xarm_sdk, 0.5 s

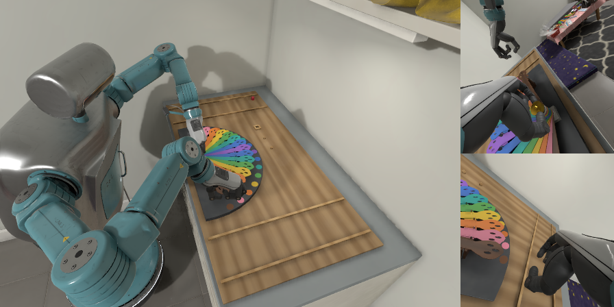R 559 -169 124, 0 0 -100, 100 0 0, 13, tips 17 27 107, 17 67 108, 6 43 74. L 464 84 74, 0 0 -100, -40 92 0, 11, tips 18 -28 106, 18 -65 108, 6 -44 65. Base. Camera 539 -632 719, 5 74 -67, 100 -6 1
right.set_servo_cartesian([558.8, -169.1, 123.5, -179.9, 0.2, 90.0])
right.set_gripper_position(113)
right.move_thumb(17.4, 27.2, 106.7)
right.move_index(17.3, 66.5, 107.7)
right.move_middle(6.3, 43.5, 73.8)
left.set_servo_cartesian([464.0, 83.8, 74.5, 179.8, -0.2, -156.5])
left.set_gripper_position(97)
left.move_thumb(17.8, -28.4, 106.3)
left.move_index(17.7, -64.5, 107.6)
left.move_middle(6.4, -44.1, 64.6)
base.move(0.0, 0.0, 0.0)

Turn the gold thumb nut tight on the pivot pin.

right.set_servo_cartesian([558.9, -169.3, 123.6, -179.9, 0.2, 90.0])
right.move_thumb(17.0, 27.4, 106.7)
right.move_index(16.9, 66.8, 108.0)
right.move_middle(6.3, 43.5, 74.0)
left.set_servo_cartesian([463.8, 80.6, 73.6, 179.6, 0.2, -213.6])
left.set_gripper_position(0)
left.move_thumb(17.4, -32.4, 104.6)
left.move_index(18.7, -57.5, 105.6)
left.move_middle(6.4, -45.1, 62.6)
base.move(0.1, 0.1, 0.0)
